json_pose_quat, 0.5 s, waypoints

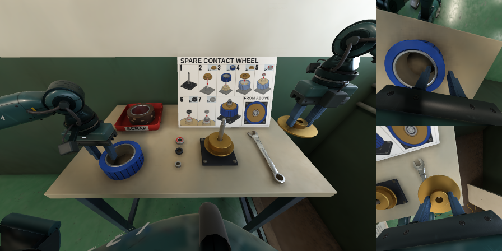R 460 -282 145, 0 0 -100, 14 -99 0, 42. L 324 314 43, -1 0 -100, -14 99 0, 40. Base. Head 8 40. Camera 114 12 382, 76 11 -64, 14 -99 0
{"right": {"position": [0.460, -0.282, 0.145], "rotation": [0.001, 0.998, 0.070, 0.001], "gripper": 0.042}, "left": {"position": [0.324, 0.314, 0.043], "rotation": [0.004, 0.071, -0.998, 0.000], "gripper": 0.040}, "base": [0.000, 0.000, 0.000], "head": [0.142, 0.698]}

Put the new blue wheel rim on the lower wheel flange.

{"right": {"gripper": 0.032}, "left": {"position": [0.324, 0.314, 0.044], "gripper": 0.000}}
